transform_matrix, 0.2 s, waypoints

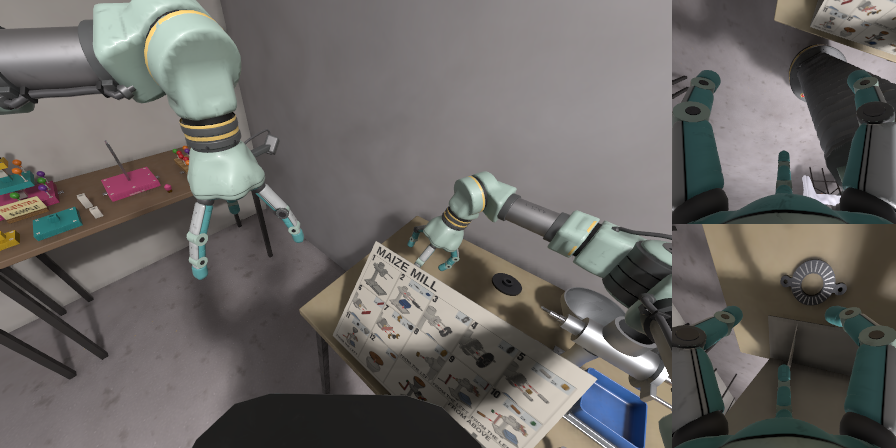R 575 -232 946, 7 25 -97, -94 -31 -14, 101, tips 0 -59 147, 51 30 147, -50 29 147. L 398 146 1200, 0 0 -100, 0 -100 0, 142, tips 0 82 147, 71 -41 147, -71 -41 147. Base. Camera 112 0 1467, 76 1 -65, 1 -100 0
right matrix: 0.340 -0.938 0.065 0.575 -0.916 -0.315 0.248 -0.232 -0.213 -0.144 -0.966 0.946; gripper: 0.101; thumb: 0.000 -0.059 0.147; index: 0.051 0.030 0.147; middle: -0.050 0.029 0.147
left matrix: 1.000 0.001 -0.002 0.398 0.001 -1.000 0.001 0.146 -0.002 -0.001 -1.000 1.200; gripper: 0.142; thumb: 0.000 0.082 0.147; index: 0.071 -0.041 0.147; middle: -0.071 -0.041 0.147
base: 0.000 0.000 0.000

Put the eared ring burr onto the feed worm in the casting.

right matrix: 0.342 -0.939 0.022 0.575 -0.938 -0.340 0.068 -0.252 -0.057 -0.044 -0.997 0.886; gripper: 0.102; thumb: 0.000 -0.059 0.146; middle: -0.051 0.029 0.147
left matrix: 1.000 0.001 -0.001 0.398 0.001 -1.000 0.000 0.146 -0.001 0.000 -1.000 1.199
